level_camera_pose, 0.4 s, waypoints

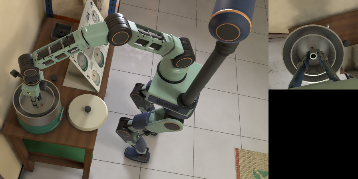R -231 1229 616, 0 100 0, 11 0 99, 30. Base. Camera 1375, 15 86 50, 99 -17 0
R442807404500600500511500599030 B500500500

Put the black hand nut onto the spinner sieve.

R442805404500600500511500599038
